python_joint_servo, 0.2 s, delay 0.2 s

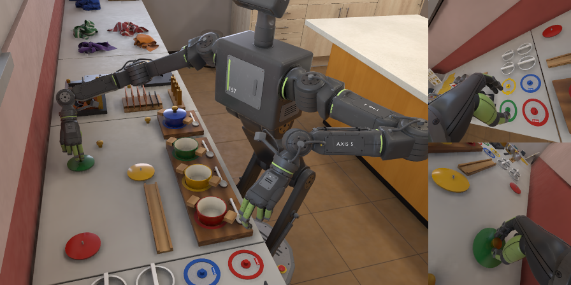R joints 49 50 -44 42 102 -76 -89, 514 -444 46, -1 0 -100, 42 91 -1, 23, tips 15 27 125, 24 65 126, 7 65 126, -10 40 66, -22 39 60. L joints 70 91 -72 135 60 -63 51, 386 335 230, 0 1 -100, -100 0 0, 52, tips 15 -13 124, 24 -81 126, 6 -80 125, -10 -40 66, -22 -39 60. Torso joints 458. Base. Camera 969 758 936, -58 -59 -56, -73 68 4
right.servo_j([0.859, 0.864, -0.776, 0.732, 1.776, -1.328, -1.555])
right.gripper.move(0.023)
right.move_thumb(0.015, 0.027, 0.125)
right.move_index(0.024, 0.065, 0.126)
right.move_middle(0.007, 0.065, 0.126)
right.move_ring(-0.010, 0.040, 0.066)
right.move_little(-0.022, 0.039, 0.060)
left.servo_j([1.217, 1.587, -1.261, 2.348, 1.054, -1.094, 0.890])
left.gripper.move(0.052)
left.move_thumb(0.015, -0.013, 0.124)
left.move_index(0.024, -0.081, 0.126)
left.move_middle(0.006, -0.080, 0.125)
left.move_ring(-0.010, -0.040, 0.066)
left.move_little(-0.022, -0.039, 0.060)
torso.move(0.458)
base.move(0.000, 0.000, 0.000)

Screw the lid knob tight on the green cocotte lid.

right.servo_j([0.694, 0.976, -0.733, 1.001, 1.755, -1.053, -1.150])
right.gripper.move(0.005)
right.move_thumb(0.017, 0.048, 0.118)
right.move_index(0.022, 0.054, 0.122)
right.move_middle(0.006, 0.056, 0.122)
right.move_ring(-0.010, 0.040, 0.063)
right.move_little(-0.020, 0.039, 0.056)
left.servo_j([1.217, 1.585, -1.261, 2.347, 1.054, -1.095, 0.891])
left.move_little(-0.021, -0.039, 0.060)
